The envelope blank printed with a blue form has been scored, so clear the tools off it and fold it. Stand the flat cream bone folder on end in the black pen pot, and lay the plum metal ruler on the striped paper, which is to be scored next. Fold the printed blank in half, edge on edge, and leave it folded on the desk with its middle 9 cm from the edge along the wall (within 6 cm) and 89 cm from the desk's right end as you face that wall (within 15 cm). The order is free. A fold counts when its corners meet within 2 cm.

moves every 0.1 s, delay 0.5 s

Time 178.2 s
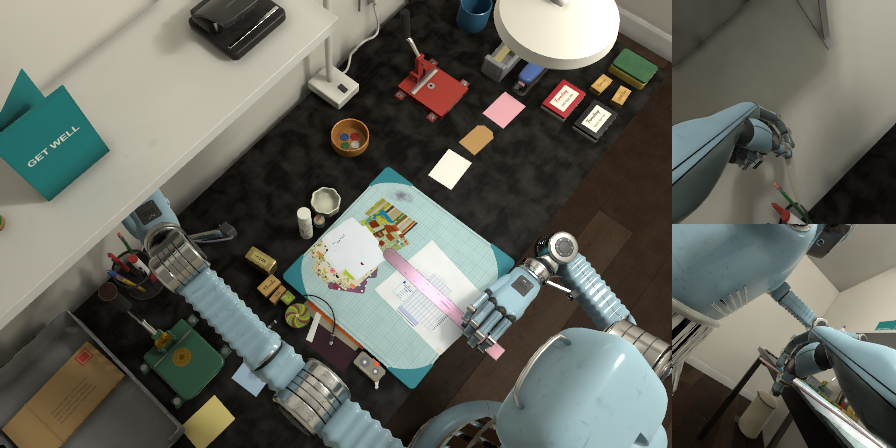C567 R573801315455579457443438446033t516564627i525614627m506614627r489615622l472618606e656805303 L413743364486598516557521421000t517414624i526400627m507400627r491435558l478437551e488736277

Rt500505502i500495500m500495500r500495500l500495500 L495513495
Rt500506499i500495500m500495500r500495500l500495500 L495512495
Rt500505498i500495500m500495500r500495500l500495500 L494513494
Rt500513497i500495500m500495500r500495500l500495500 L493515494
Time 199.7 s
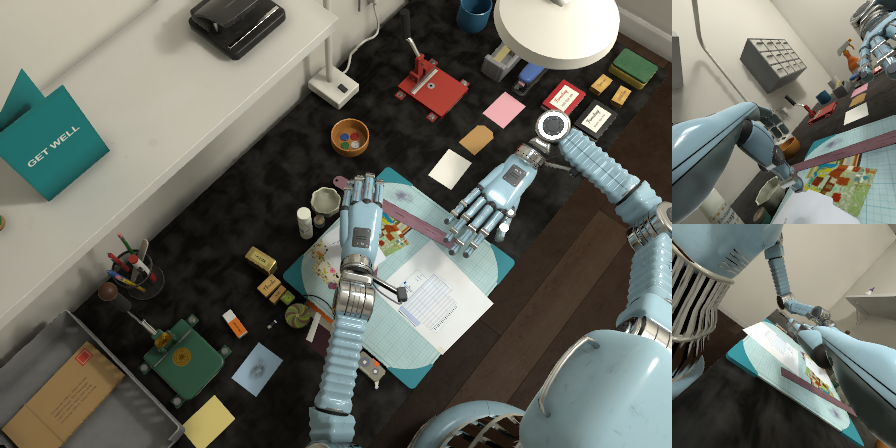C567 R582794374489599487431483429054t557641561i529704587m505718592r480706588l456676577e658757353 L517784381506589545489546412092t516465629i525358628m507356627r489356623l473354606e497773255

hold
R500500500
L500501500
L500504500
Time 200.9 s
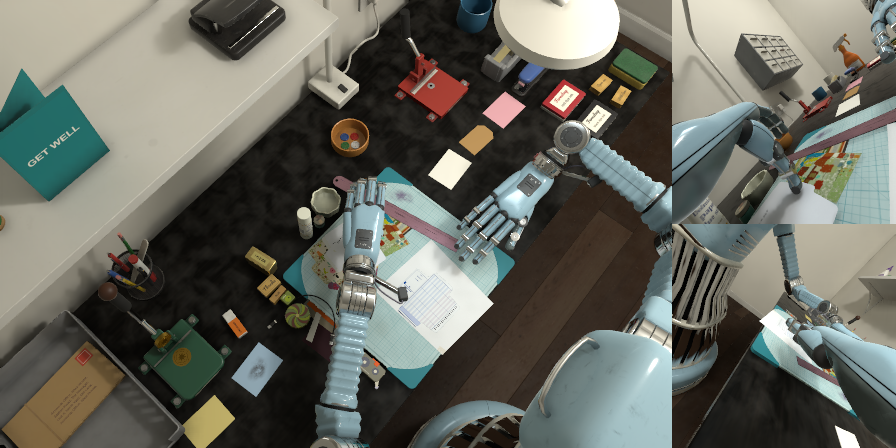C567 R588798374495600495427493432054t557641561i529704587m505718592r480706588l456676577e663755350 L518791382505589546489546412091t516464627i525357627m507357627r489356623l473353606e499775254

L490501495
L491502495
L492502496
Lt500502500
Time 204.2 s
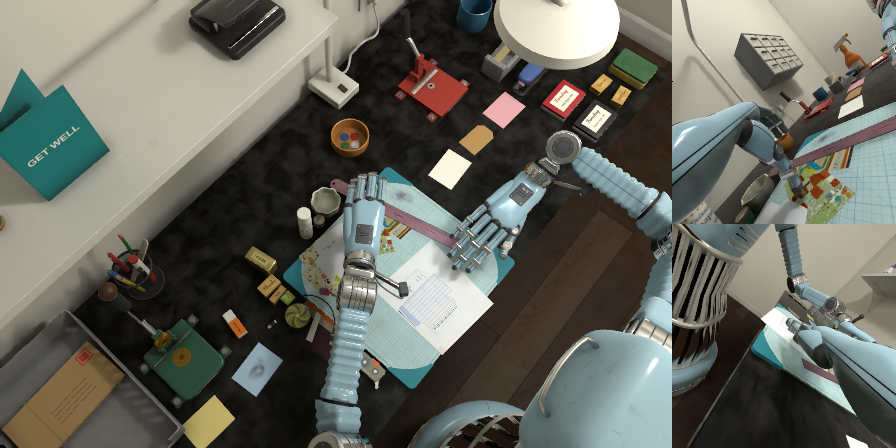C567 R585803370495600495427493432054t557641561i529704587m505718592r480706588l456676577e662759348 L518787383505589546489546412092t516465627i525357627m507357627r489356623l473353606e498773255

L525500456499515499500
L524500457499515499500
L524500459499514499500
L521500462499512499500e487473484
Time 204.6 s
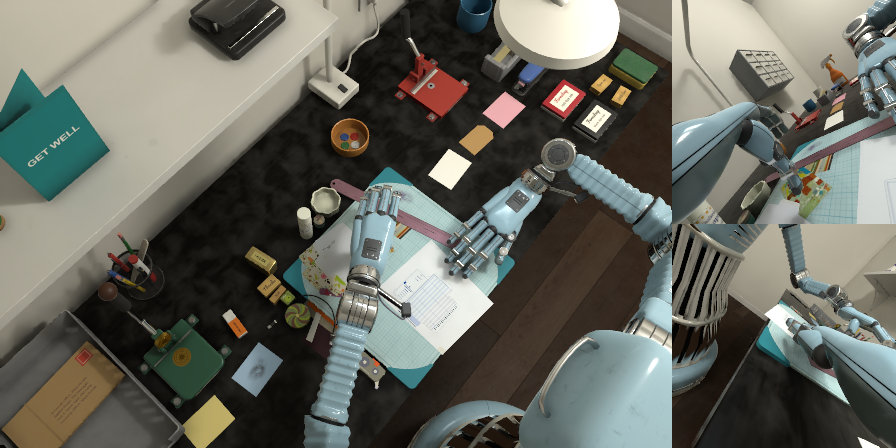C567 R584806369495600495427493432054t557641561i529704587m505718592r480706588l456676577e662760348 L526784369512589544475546415092t516465627i525357627m507357627r489356623l473353606e489769243

L518502469499511499500e495492485
L513506480499508500500e502507489
L507511490e505513493
L503513496e506514496
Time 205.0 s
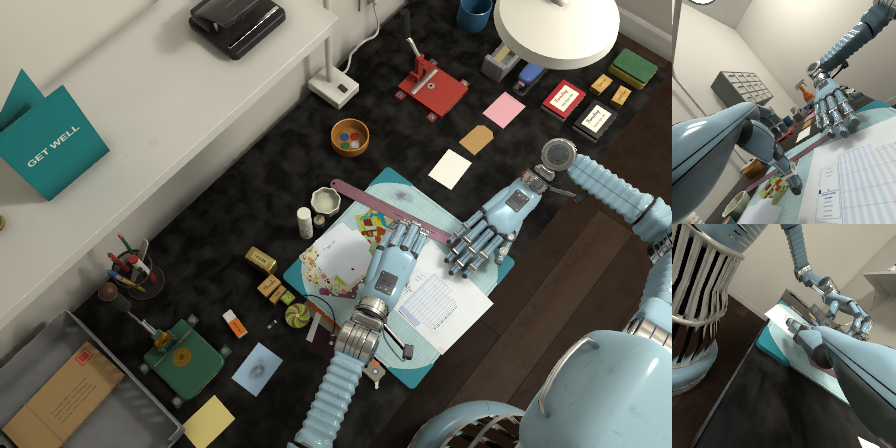C567 R584806369495600495427493432054t557641561i529704587m505718592r480706588l456676577e662760348 L537784349521589541457546422092t516465627i525357627m507357627r489356623l473353606e480757233

L501512499e505512498
Le502505499
L500501499
hold
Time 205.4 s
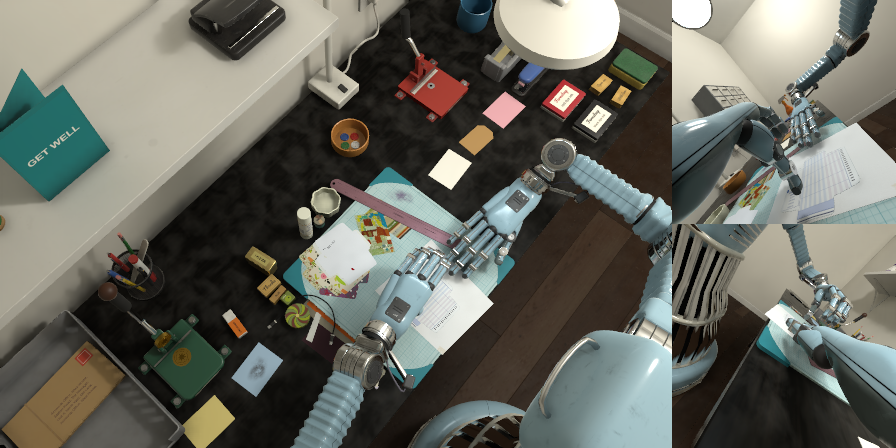C567 R584806369495600495427493432054t557641561i529704587m505718592r480706588l456676577e662760348 L544786337526589537447545428092t516465627i525357627m507357627r489356623l473353606e479757227

hold
R500502500 L500501500
R500506500 L501503501
R500506500
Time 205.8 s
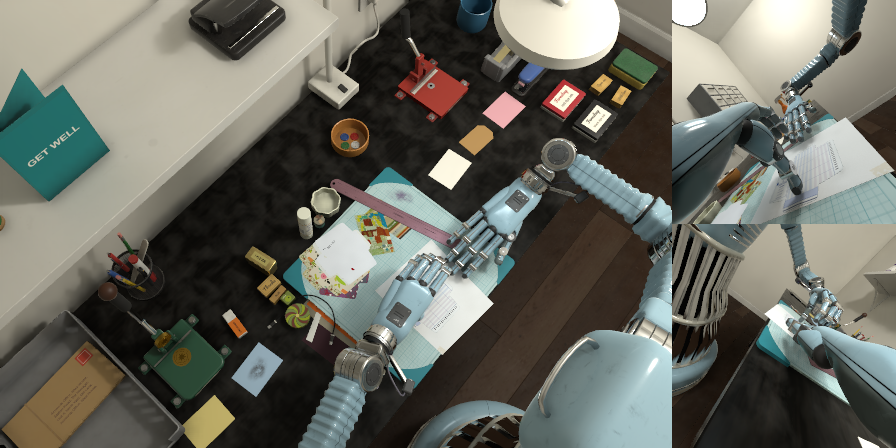C567 R584806369495600495427493432054t557641561i529704587m505718592r480706588l456676577e662760348 L544790337527589536447545428092t516465627i525357627m507357627r489356623l473353606e481760227

R500501499
hold
L500500500
R500501500 L498501497
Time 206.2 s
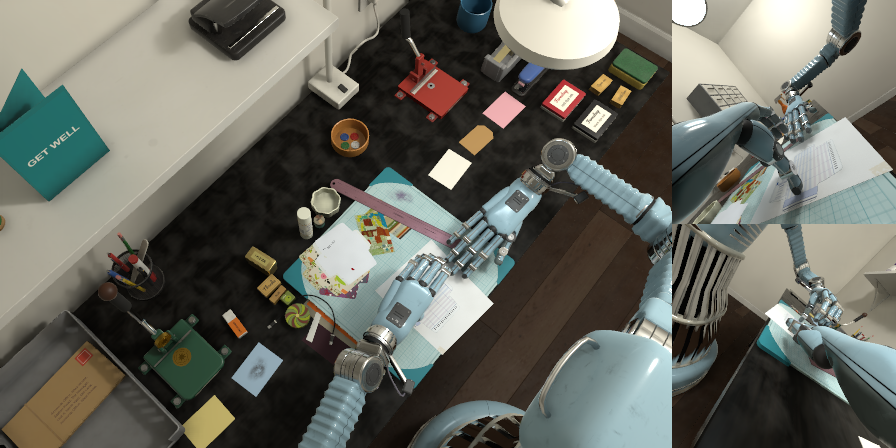C567 R584808369495600495427493432054t557641561i529704587m505718592r480706588l456676577e661761348 L544791337527589536447545428092t516465627i525357627m507357627r489356623l473353606e481760227

L493501491
R500501499 L489500485
R500501499 L487500484
R501501501 L487501484
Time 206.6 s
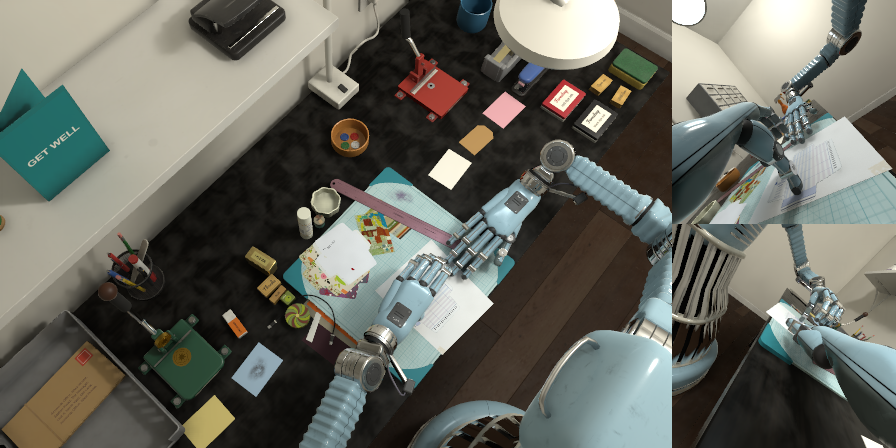C567 R584808369495600495427493432054t557641561i529704587m505718592r480706588l456676577e661761348 L544791337527589536447545428092t516465627i525357627m507357627r489356623l473353606e481761227

R502500503 L487501484
R502500504 L487501484
R502501505 L487502484
R502501505 L488501484
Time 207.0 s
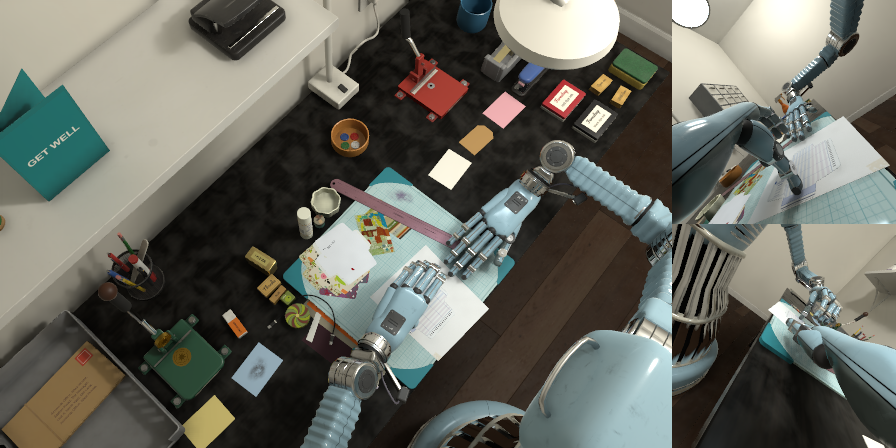C567 R584809369495600495427493432054t557641561i529704587m505718592r480706588l456676577e661761347 L540791332527589536447545428092t516465627i525357627m507357627r489356623l473353606e482762220

R502500505 L487501484
R502500505 L488502485500501499500
R502501505 L489502487
R502501504 L491502490
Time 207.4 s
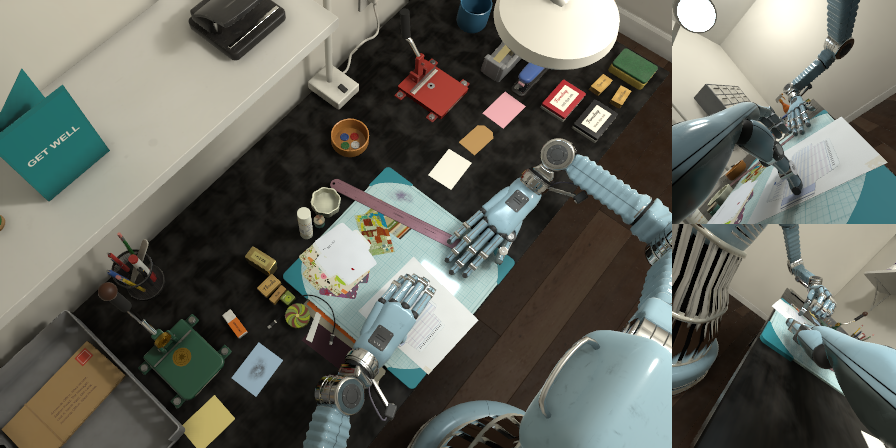C567 R585809371495600495427493432054t557641561i529704587m505718592r480706588l456676577e661761348 L534792325527589537447545428092t516465627i525357627m507357627r489356623l473353606e484764210

L495502495
Lt500502499
hold
R500500500
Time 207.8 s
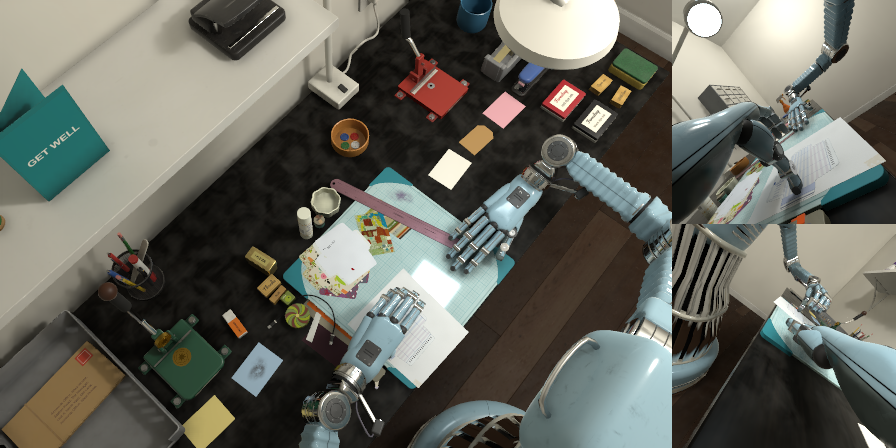C567 R586809373495600495427493432054t557641561i529704587m505718591r480706588l456676577e660761349 L529791318527589536447545428091t516465627i525357627m507357627r489356623l473353606e486765203

R500499500m499499500
R500492500
R499484498 Lt500503499
R493486489
R486493478
R480497469m501500501
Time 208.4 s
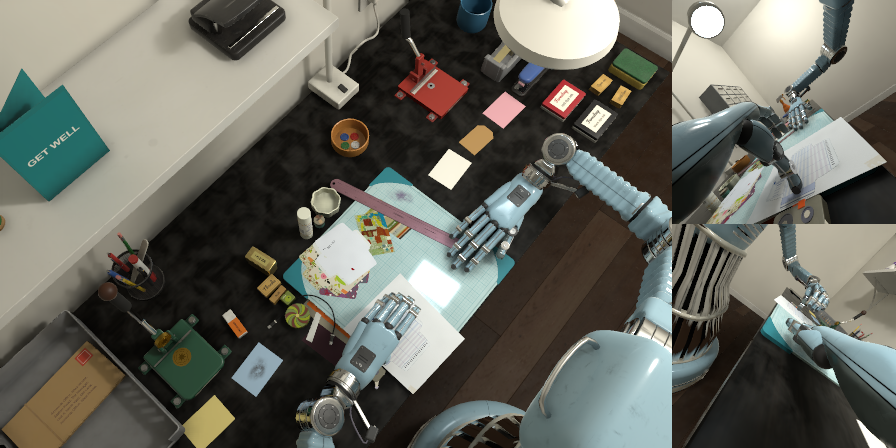C567 R586809373495600495427493432054t557641561i529704587m505719591r480706588l456676577e659761349 L527792317527589536447545428091t516464627i525357627m507357627r489356623l473353606e486765202

R476498463 Lt500503499
R476499462
R478500465e500505497
R483502473 Lt500504499
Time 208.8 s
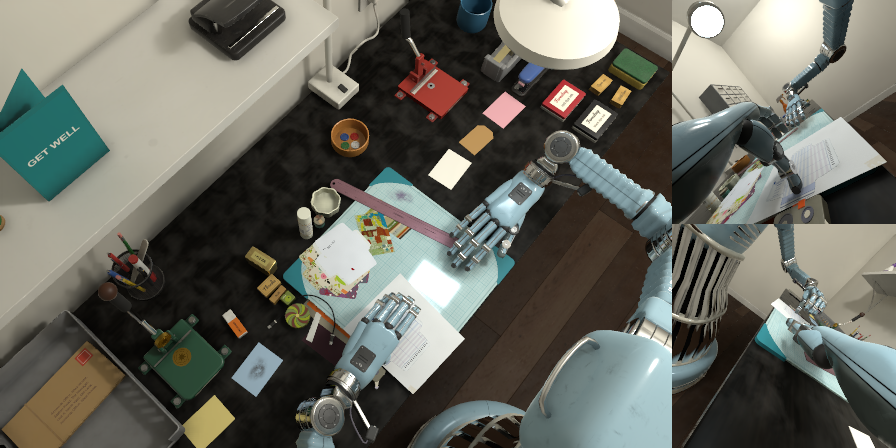C567 R584804370495600495427493432054t557641561i529704587m504718591r480706588l456676577e661760348 L527792317527589536447545428091t516465627i525357627m507357627r489356623l473353606e486765202

R489505483500500501500
R494509491
R498512496
R500513499
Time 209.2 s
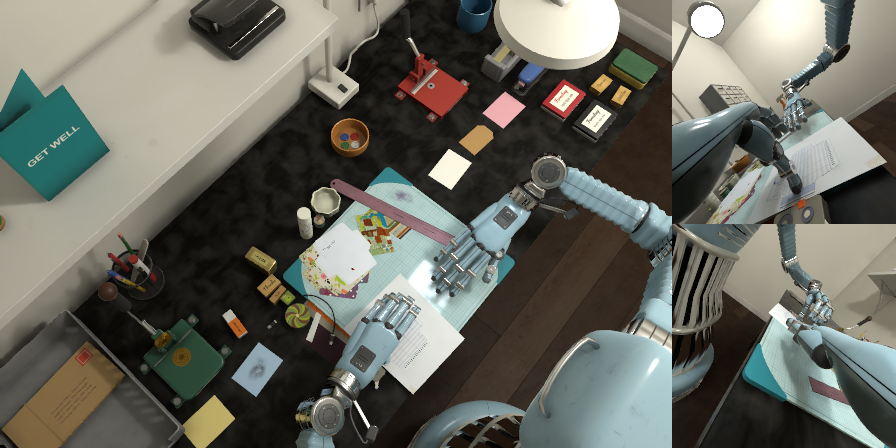C567 R574804354496600496427494432054t557641561i529704587m505718592r480706588l456676577e662762346 L527792317527589536447545428091t516465627i525357627m507357627r489356623l473353606e486765202

R500512500
R500508500
Lt500501500
R502503503501499498500m499498504
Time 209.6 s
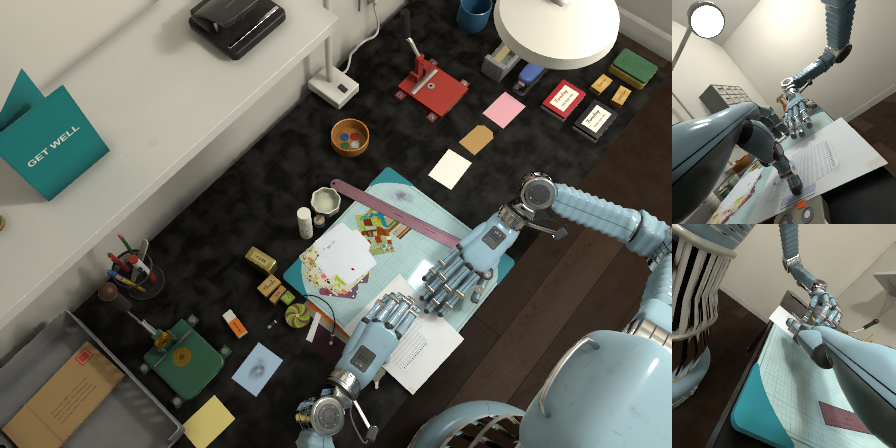C567 R569807348496600496427494432054t557641561i529704587m505718592r480706588l456676577e661765345 L527792317527589536447545428093t516466626i525357627m507357627r489356623l473353606e486765202

R505502507m499497505 Lt501501500
R506502510i500499501
R507502510501499498500m500496507 Lt500501499
R508502511i500499501m500495508r500499502 Lt500501499
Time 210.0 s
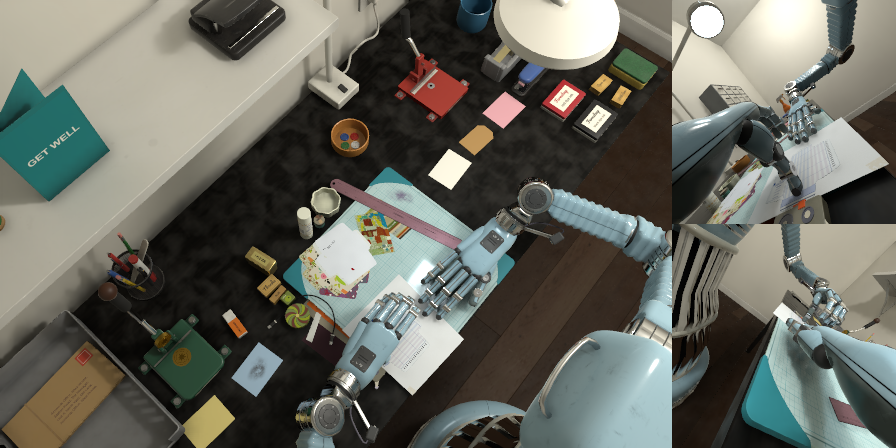C567 R569810348493600495427492432055t557641561i529705586m505720588r480706587l456676577e661767344 L527791317527589536447545428093t516467626i525357627m507357627r489356623l473353606e486765202

R508502513501499498500m500495508 L501503500
R510501517502498498500m500495509
R512501520502498498500i500499501r500499502
R512502521501498498500m500495509
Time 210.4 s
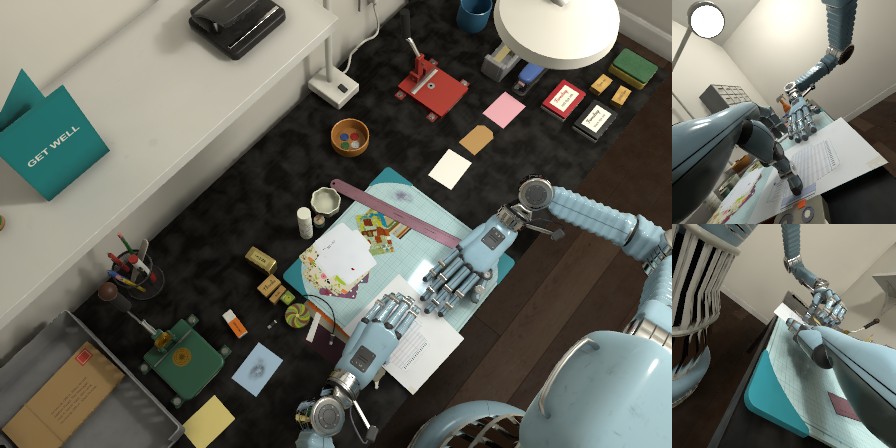C567 R571810350494600494428492431055t557641561i529704586m504720587r480707587l456676577e661766345 L527791317527589536447545428093t516466627i525357627m507357627r489356623l473353606e486765202

R512502521501497498500i500499502m500494510 Lt499504499
R512502521502497498500i500501500
R513502521502498498500m500494510 Lt499504499
R512502521502498498500r500500499 Lt500504499
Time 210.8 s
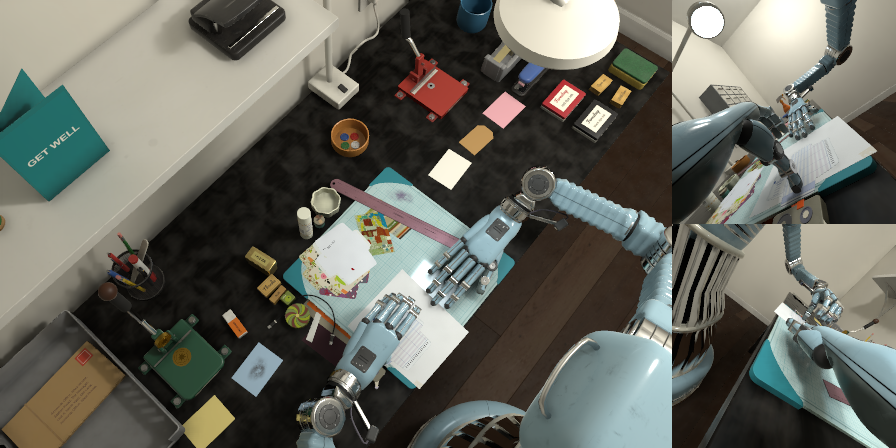C567 R575810356494600495430492429055t557641561i529704587m504719588r480706587l456676577e660765346 L528792317527589536447545428090t517463627i525357627m507357627r489356623l473353606e486765202

R512502521502498497500i500500499
R511502519502498497500i500501498r500501499
R510502516502498497500i500500499
R506502510
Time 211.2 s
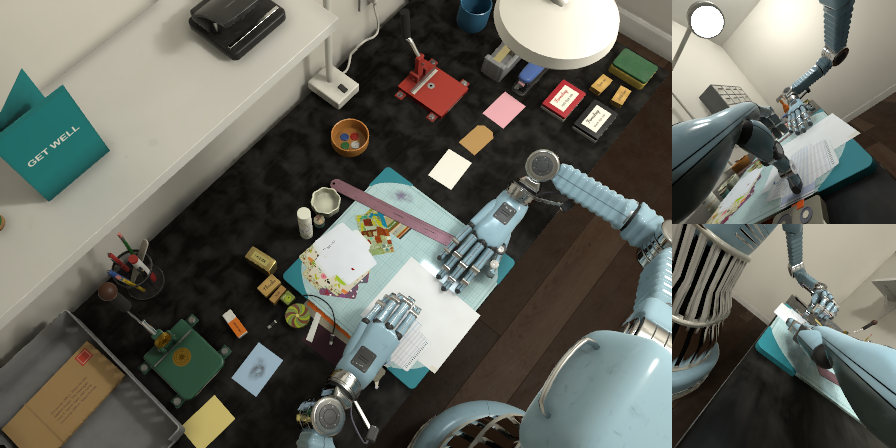C567 R580810365493600494433491426054t557641561i529704587m504718590r480706589l456676577e657763349 L528792317527589536447545428092t516465627i525357627m507357627r489356623l473353606e486765202

Ri500499501m500494509 Lt500502499
R501502502
hold
Ri500500501 L500502501
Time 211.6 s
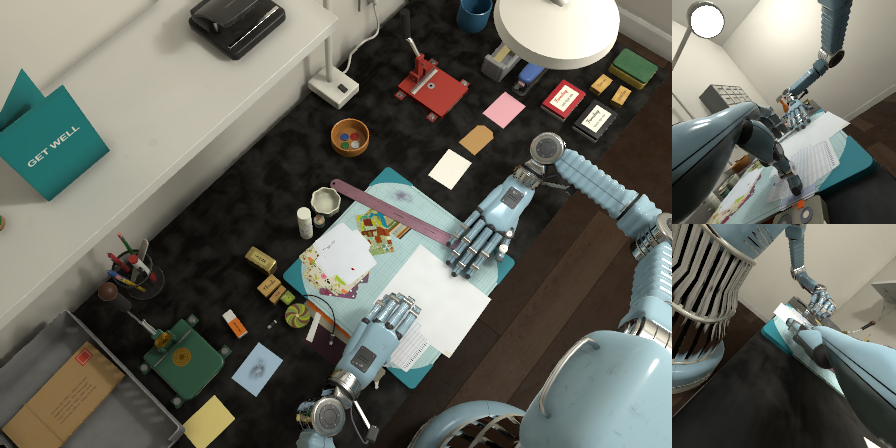C567 R585810373493600493436491424054t557641561i529705586m504718591r480706587l456676577e654762352 L528792317527589536447545428093t516466626i525357627m507357627r489356623l473353606e486765202

R502503502
R504503505i500501500
R505502508
R505502509i500501498
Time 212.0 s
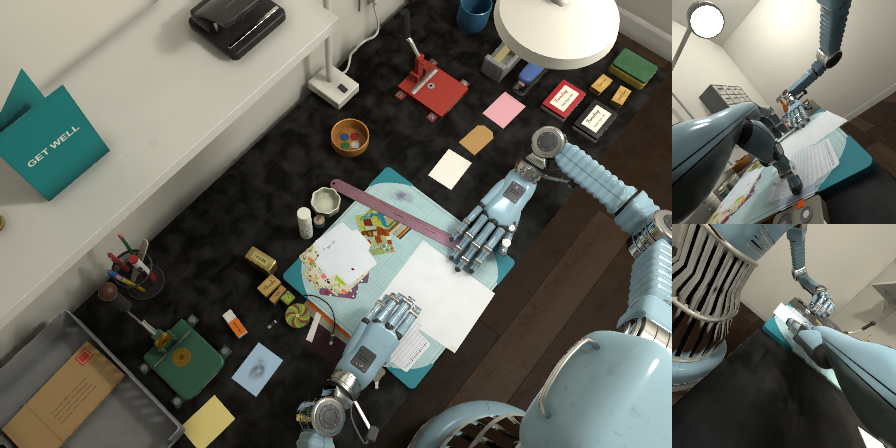C567 R586810375494600494436491424054t557641561i529704587m505718592r480706588l456676577e653762353 L527792316527589536447545428092t516465627i525357627m507357627r489356623l473353606e486765202

R504499507i500499500m500495509
R503492504i500500499
R501486501501500498500i500499500 L500500501500500500500t500499500i500501500r500506500l500506500
R500482497499501500500m500498503e506490501 L500497500499500501500t500496501i500503501m500501500
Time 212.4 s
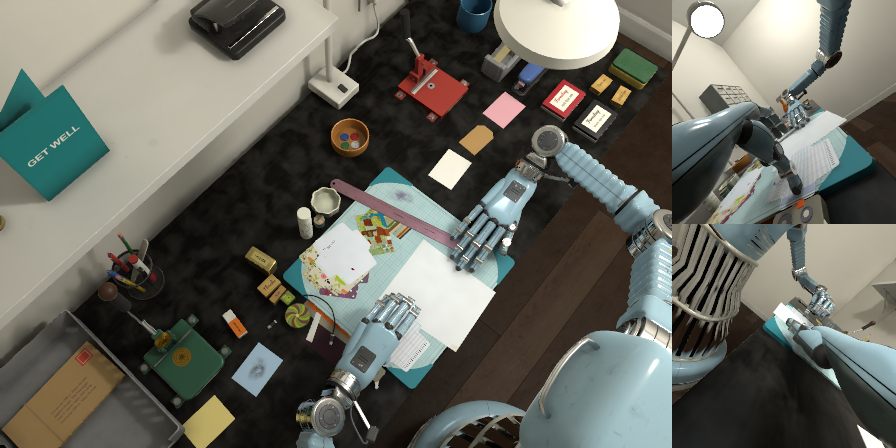C567 R586810376494600494436491424054t557641561i529705587m505718591r480706588l456676577e653761353 L527792317527589536447545428092t516465627i525357627m507357627r489356623l473353606e486765202

R499482495498502502500i500500501m500503495e508492499 L501496501497501503500t500493501i500506501m500503500
R499486495497502503500i500499502m500504492 L502498501494503506500t500491501i500507501m500504500r500502500
R499492496497502502500i500500501m500504493 L502502501490504508500t500501500i500500499m500501500r500497500l500497500
R499496498 L502503501488504509500i500497499
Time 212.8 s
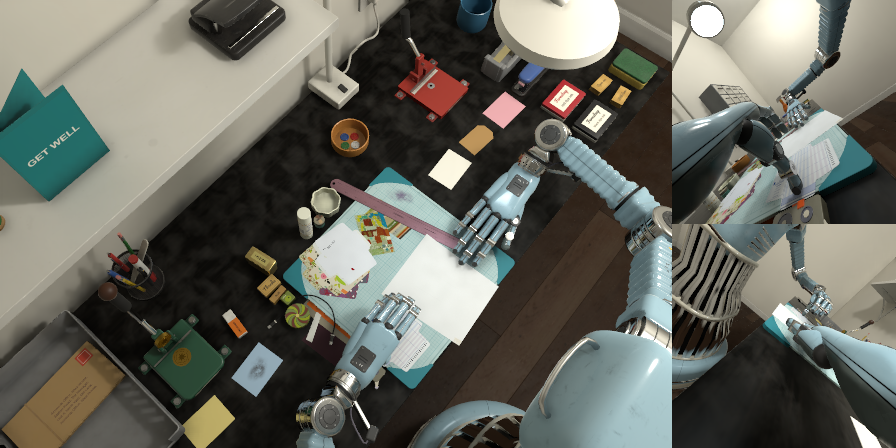C567 R588807378495600494436492424052t557641561i529704586m505714598r480706588l456676577e653759354 L527792317527589536447545428092t516465627i525357627m507357627r489356623l473354606e486764202

R500499499i500501499 L502504501488504510500l500497500
L501505500488504511500e487473524
L501504500489504510500
Ri500500499 L501502501491503508500
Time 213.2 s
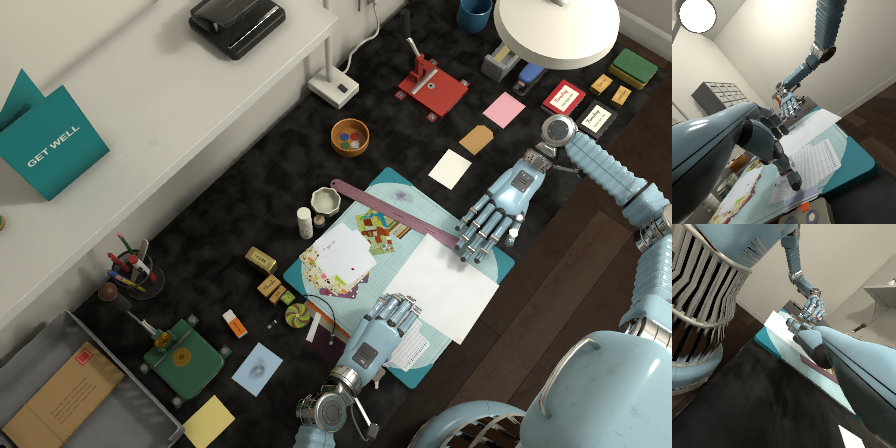C567 R587801376492599491434487426053t557641561i529703588m505716594r480706588l456676577e656758353 L528791317522593528442536427080t516458628i525363628m507360627r489362623l473359606e481756206

L501504501494502505500
Ri500500499 L501507500
Ri500500501 L501508499
Ri500500501 L500504499500500500500
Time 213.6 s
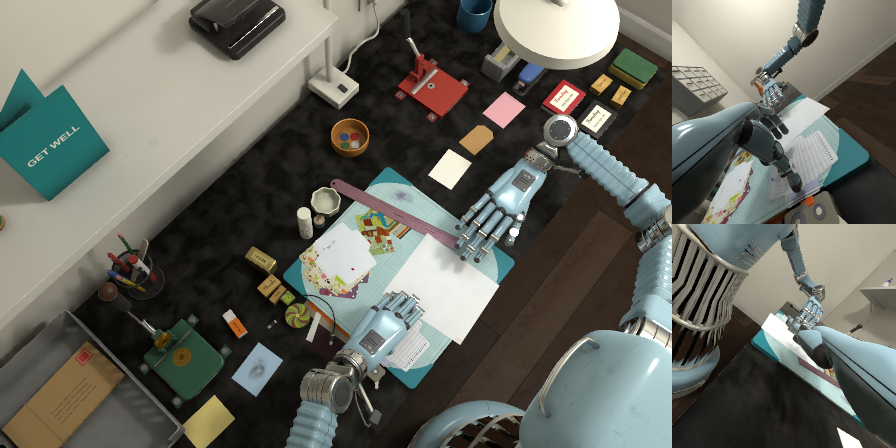C567 R587800376491599490434487426054t557641561i529704587m505718591r480706588l456676577e656758353 L528794316507599509434512426087t516462627i525360627m507359627r489359623l473356606e475745217

hold
Ri500500499 L500500500
Ri500500499
Ri500500499
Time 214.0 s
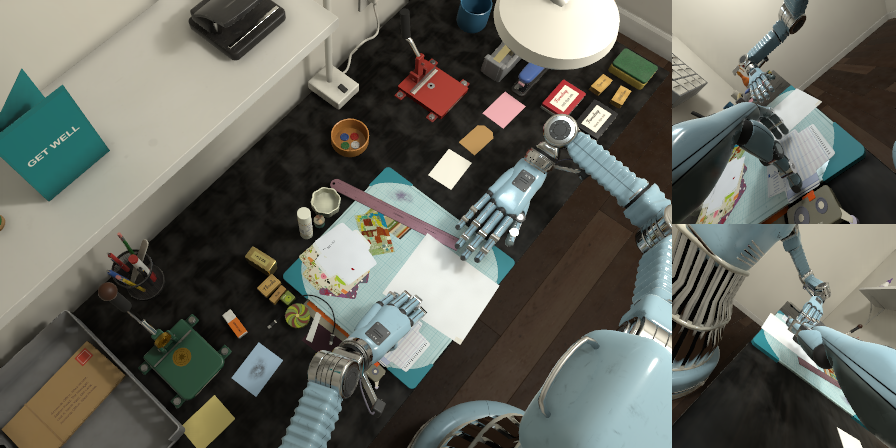C567 R587800376491599490434487426054t557641561i529704586m505718591r480706588l456676577e656758353 L528796316501600501431502427087t516463627i525360627m507359627r489359623l473356606e475745220

Ri500500501 L500502500
Ri500500501
Lt500500499
Ri500500499
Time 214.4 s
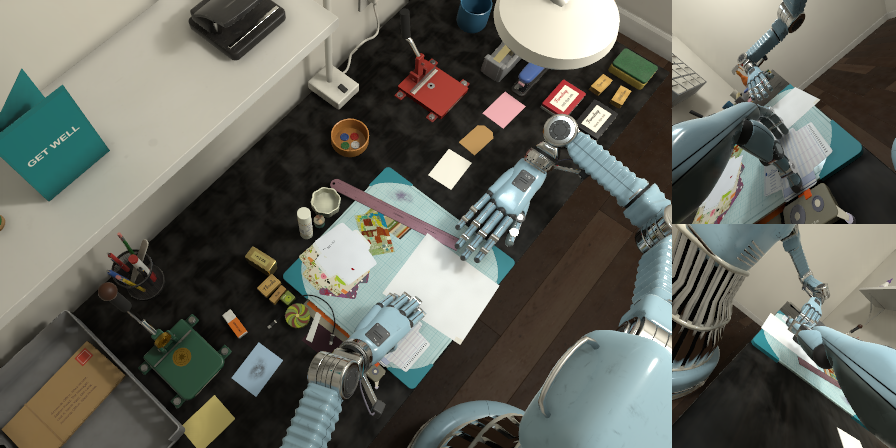C567 R587800376491599490434487426054t557641561i529704587m505718591r480706588l456676577e656758353 L528797316501600501431502427087t516463627i525360627m507359627r489359623l473356606e475745220

Ri500500499
Ri500500499
Ri500500501
Ri500500501 Lt499502499
